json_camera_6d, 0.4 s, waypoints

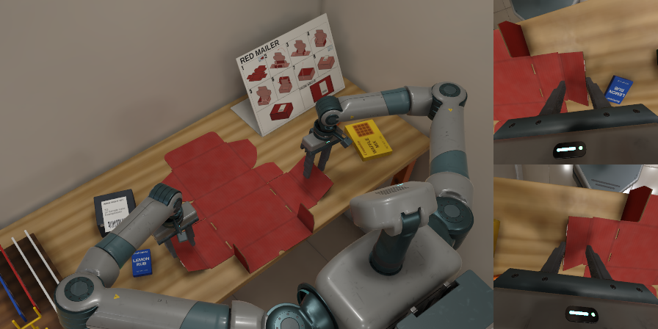R 220 18 1733, -8 67 73, -82 38 -44, 52. L -188 241 1550, 7 59 80, -81 50 -30, 52. Base. Camera 1413, 0 -64 -77
{"right": {"position": [0.220, 0.018, 1.733], "rotation": [0.574, 0.632, -0.520, -0.815, 0.382, -0.436], "gripper": 0.052}, "left": {"position": [-0.188, 0.241, 1.550], "rotation": [0.581, 0.631, -0.514, -0.811, 0.504, -0.297], "gripper": 0.052}, "base": [0.000, 0.000, 0.000]}

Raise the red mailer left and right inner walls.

{"right": {"position": [0.237, 0.029, 1.765], "rotation": [0.574, 0.632, -0.520, -0.810, 0.348, -0.471], "gripper": 0.050}, "left": {"position": [-0.205, 0.270, 1.566], "rotation": [0.574, 0.637, -0.515, -0.812, 0.525, -0.255], "gripper": 0.050}, "base": [0.000, 0.000, 0.000]}
